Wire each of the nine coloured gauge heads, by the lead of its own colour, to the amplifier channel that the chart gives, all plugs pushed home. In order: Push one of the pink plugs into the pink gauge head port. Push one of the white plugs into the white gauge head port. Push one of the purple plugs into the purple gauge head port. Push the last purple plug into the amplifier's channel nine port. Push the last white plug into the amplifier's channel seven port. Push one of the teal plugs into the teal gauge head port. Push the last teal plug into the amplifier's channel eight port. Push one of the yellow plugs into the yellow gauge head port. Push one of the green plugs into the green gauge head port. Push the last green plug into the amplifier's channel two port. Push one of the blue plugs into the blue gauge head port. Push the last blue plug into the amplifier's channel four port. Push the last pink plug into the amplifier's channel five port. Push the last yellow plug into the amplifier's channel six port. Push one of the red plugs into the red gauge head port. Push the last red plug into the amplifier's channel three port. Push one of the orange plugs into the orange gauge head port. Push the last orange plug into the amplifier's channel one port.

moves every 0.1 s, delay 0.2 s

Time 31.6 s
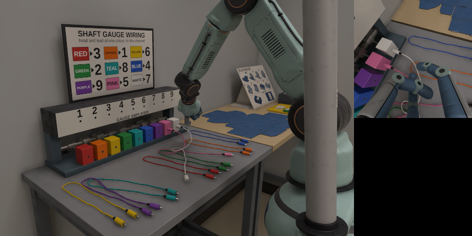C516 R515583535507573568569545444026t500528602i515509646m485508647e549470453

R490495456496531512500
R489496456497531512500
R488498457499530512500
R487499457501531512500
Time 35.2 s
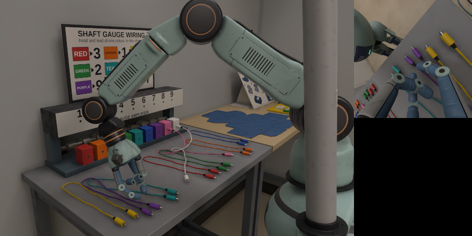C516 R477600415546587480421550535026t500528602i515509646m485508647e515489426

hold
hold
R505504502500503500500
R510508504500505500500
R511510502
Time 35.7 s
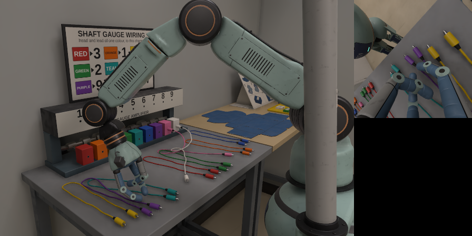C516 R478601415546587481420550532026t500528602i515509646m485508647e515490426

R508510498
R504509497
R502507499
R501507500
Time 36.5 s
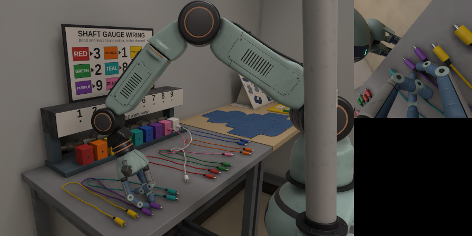C516 R482608416545587479421550536024t500528602i514507646m485506646e514491427

Ri503509504m499510503
Ri490500500m510501500
Ri485495492m516495491
Rm514495492
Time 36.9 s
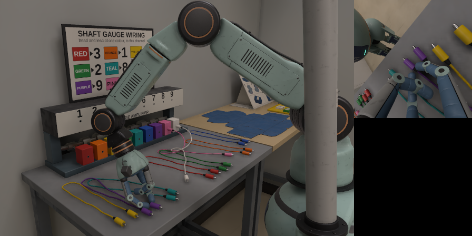C516 R482608416545587479421550536024t500528602i514506646m485506646e514491427

Ri493499495m508499495
Ri493502497m508501497
Ri493502498
hold
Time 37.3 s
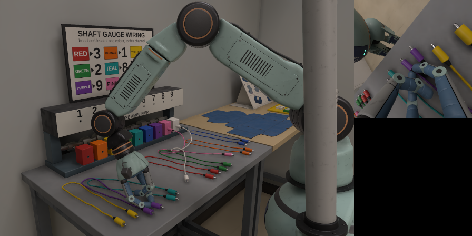C516 R482609415545587479421550536015t500528602i509503643m491503643e514492427

Rm507500497
Rt500500498i493501498
Rm508500497
hold
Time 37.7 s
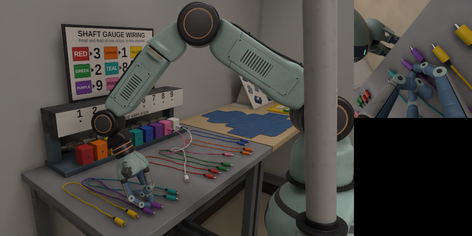C516 R482609415545587479421550536016t500528602i510503644m491504643e514491427

hold
Ri485494490m514493490
Rt500500501
Rm514494491
Rt500500502i487498493m514498493
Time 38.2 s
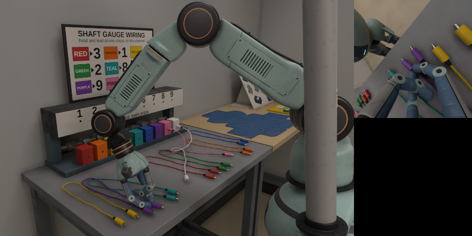C516 R482609415545587479421550536014t500528600i509501643m492501643e514492427

Ri487500494
hold
Rt500500498m513499493
hold
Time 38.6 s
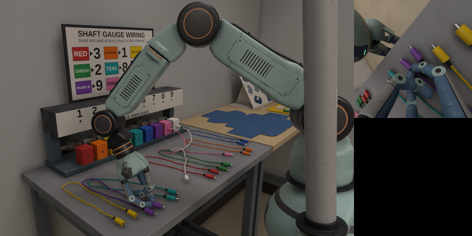C516 R482609415545587479421550536014t500528602i509500642m492500642e514492427

hold
hold
hold
R499491502
R498480504
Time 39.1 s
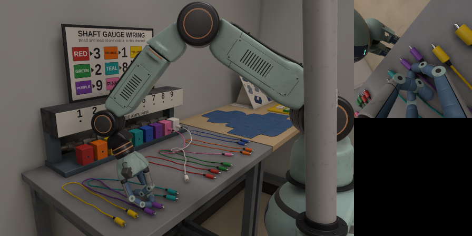C516 R482609415545587479421550536014t500528600i509500642m492500642e514492427

R496468506500497500500
R494458510500493500500
R494451514500487500500
R495448519500481499500
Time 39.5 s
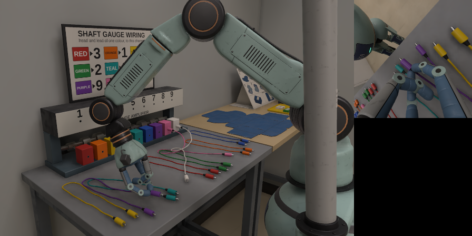C516 R481598418546587481420550533014t500528600i509500642m492500642e517488427

R496448523500477499500
R497450527500475499500
R500454530500473499500
R502458533501472499500
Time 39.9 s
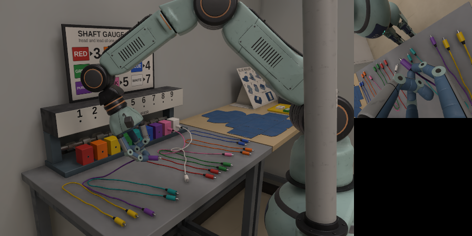C516 R479579425549587492414549513014t500528600i509500642m492500642e523480426

R505463535501471499500
R508467538501469499500
R511472540500469500500
R513478542500468500500
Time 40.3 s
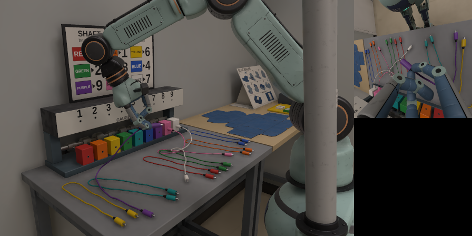C516 R479560440548587512416549478014t500528600i509500642m492500642e530474426

R516485543500468499500
R517490543500468498500
R518496543499468497500
R519502543498468496500
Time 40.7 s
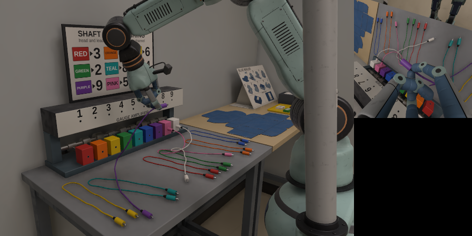C516 R485550461536587534439549438014t500528600i509500642m492500642e542465428

R519508542497468494500
R519513540497469492500
R518517539498470491500
R517522539499469490500
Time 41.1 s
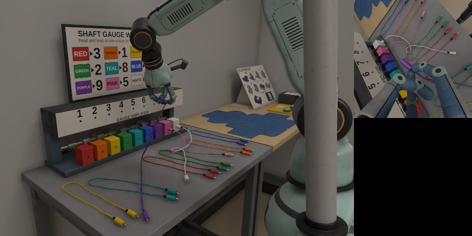C516 R492551477524587544472549418014t500528600i509500642m492500642e553460430

R516526537501469489500
R514530536502470489500
R511534535503470489500
R509537535503471490500
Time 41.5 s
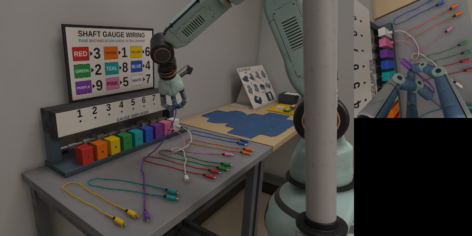C516 R499559494516584551518549414014t500528600i509500642m492500642e556459433

R505541534504471491500
R501543533505472492500
R495545532505473494500
R490546531504475495500
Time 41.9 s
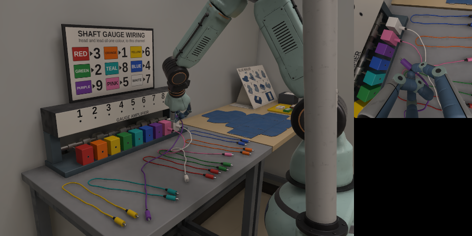C516 R502576512503580561562546437014t500528600i509500643m492500642e552463440

R485540527503483498500
R481532524501492500500
R481522519500497500500
R484514514
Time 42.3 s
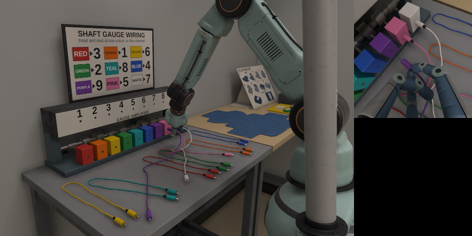C516 R497594524489577563581544460014t500528600i509500643m492500642e543473452

R491506508
hold
hold
hold
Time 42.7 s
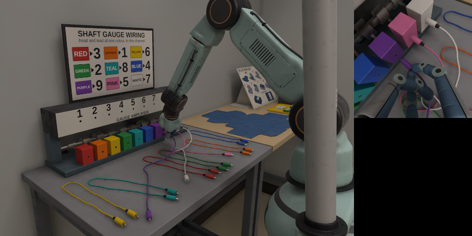C516 R491599530489577563581544461014t500528600i509500643m492500642e538480458

R497500502500498499500
R494500504499497499500
R495500504499498499500
R496500503
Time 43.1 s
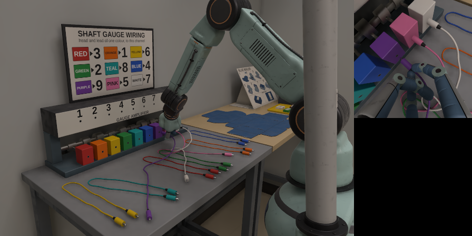C516 R490599530488577563582543463014t500528600i509500643m492500642e538480458

R496500503
R496500503
hold
hold
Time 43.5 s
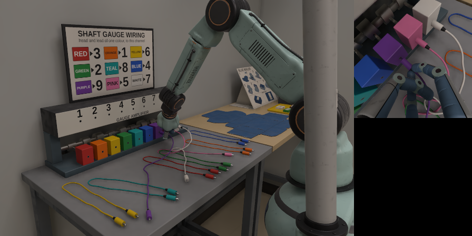C516 R488599531488577562583542464014t500528600i509500643m492500642e537481459

hold
R497499502
R495499504
R493499505
R492498506
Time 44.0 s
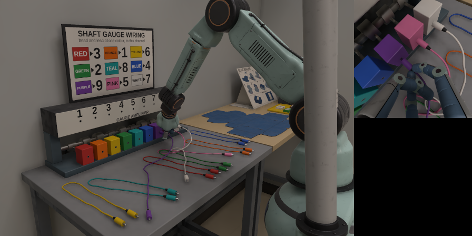C516 R488599532488577562583542464014t500528600i508501643m492501643e537482459

R492499506
R493500506
R494500505
R497500503
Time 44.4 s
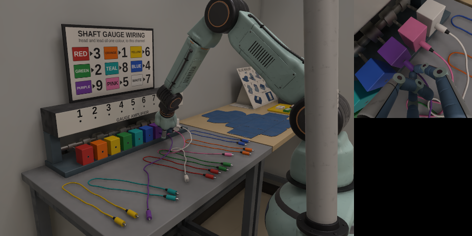C516 R486598533488578562583542463016t500528600i508506643m491505643e536483459

R500501501
R503502499t500500499
R503502499
Ri487497493m513497493
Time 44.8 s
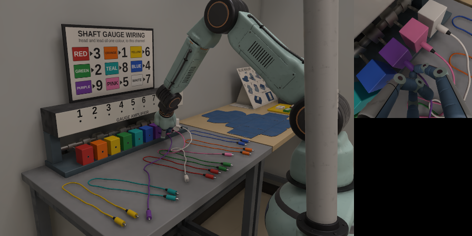C516 R486598533488577562583542464016t500528600i509505643m492504643e536483459

Rt500500501i487499494
hold
Rt500500502i504503499m495503500
Rt500500502i507504499m493504499
Ri507504499m493504499
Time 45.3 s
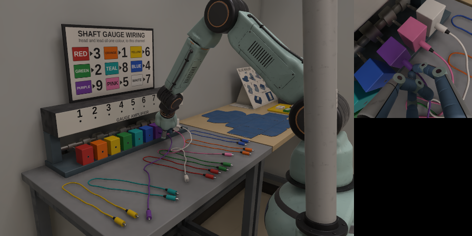C516 R486598533488577562583543464014t500528600i509502643m492502643e536482459

Ri508505500m492505501
Rt500500498i503503503m496504503
Ri500501503m500502503
Ri497500502m503501502
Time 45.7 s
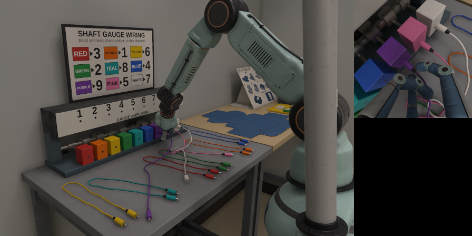C516 R486598533488577562583543464027t500528602i517507642m483507642e536482459

Ri498500502m502500502
Rm501500502
Rt500500501
hold
Rt500500502m501500500
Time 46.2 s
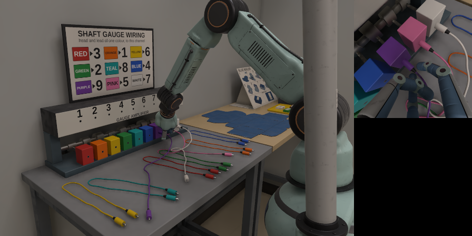C516 R486598533488577562583543464027t500528600i516508646m484509647e537482459

hold
R501499499
R505494495
R511486490
R516478482499503500500
R519474476499507501500
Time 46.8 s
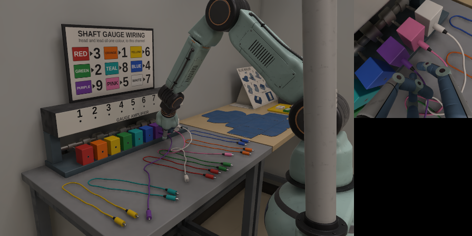C516 R487597532488577562583543464026t500528602i515508646m485509647e537481459

R517475471498517502500
R514478469497528503500
R510483466496534505500
R507487466496536506500
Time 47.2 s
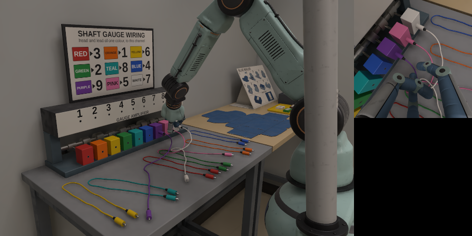C516 R496586521496578562574544449026t500528602i515508646m485509647e544472450

R504490467497535507500
R502492466497535507500
R500493466498535508500
R498495467500535508500
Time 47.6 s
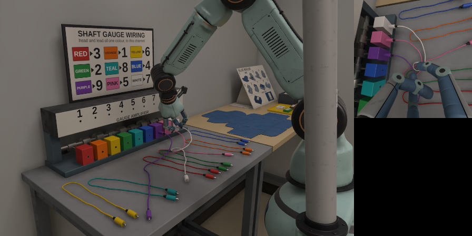C516 R499580507518582555534547419026t500528602i515508646m485509647e543469444

R497497468501535508500
R497499467502536509500
R496500467503535508500
R495500467504535507500
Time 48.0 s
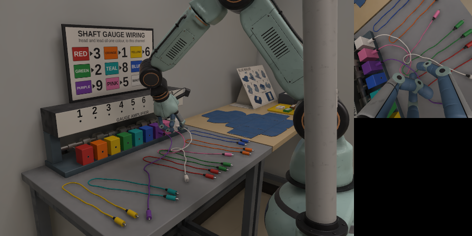C516 R499578492532585542483548414026t500528602i515508646m485509647e541469440

R494501467504535506500
R494502468504535504500
R493503467505535503500
R493504467505535503500
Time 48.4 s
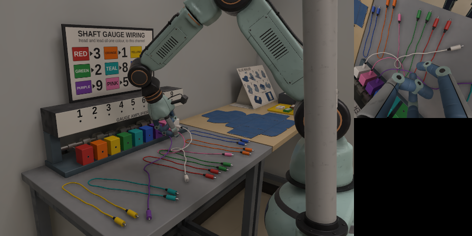C516 R497578478541587528439549438026t500528602i515508646m485509647e538471438

R493505467504535502500
R492505467502535501500
R491506467501535500500
R491507467500535500500
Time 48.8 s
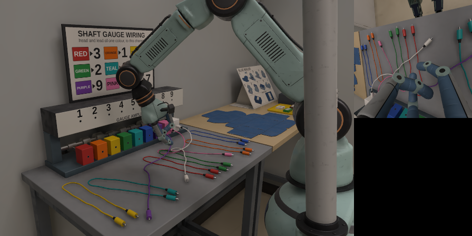C516 R495580463548587511415550481026t500528602i515508646m485509647e533474437

R491508467500535500500
R491509467499535500500
R491510466499536500500
R491511466499536501500
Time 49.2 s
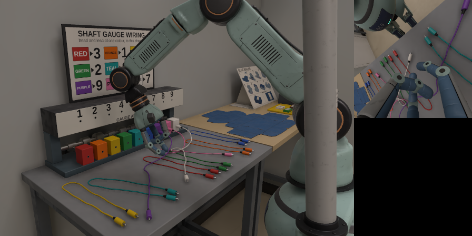C516 R491583447548587486417550526026t500528602i515508646m485509647e529477438

R490512465499535501500
R490514463499535501500
R490516463499535500500
R490518464499534500500
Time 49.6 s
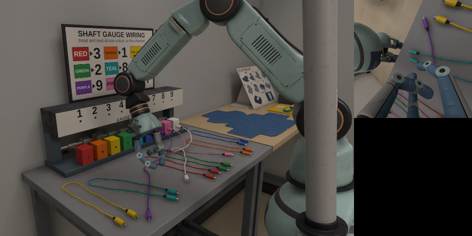C516 R487588432534587464441550563026t500528602i515508646m485509647e529477438

R491519468500531501500
R492519474500525501500
R495519481500516501500
R497519487500507501500
